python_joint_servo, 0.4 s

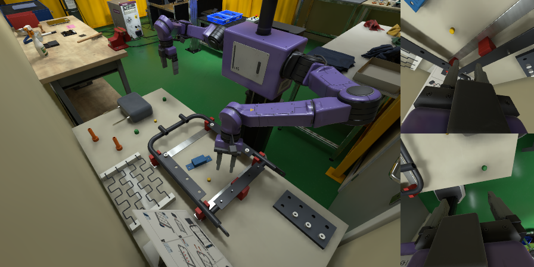R joints 150 96 50 134 -27 -138 94, 340 -350 253, 0 0 -100, 0 -100 0, 94. L joints 109 53 64 113 -78 -91 -56, 523 245 143, 29 19 -94, -57 82 -1, 39. Torso joints 755. Base. Camera 848 488 750, -45 -52 -73, -75 66 -2
right.servo_j([2.623, 1.680, 0.867, 2.333, -0.478, -2.412, 1.637])
right.gripper.move(0.094)
left.servo_j([1.896, 0.919, 1.109, 1.968, -1.354, -1.587, -0.983])
left.gripper.move(0.039)
torso.move(0.755)
base.move(0.000, 0.000, 0.000)

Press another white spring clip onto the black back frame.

right.servo_j([2.622, 1.683, 0.862, 2.335, -0.488, -2.406, 1.632])
left.servo_j([1.939, 1.296, 1.008, 2.082, -1.432, -1.675, -0.870])
torso.move(0.757)
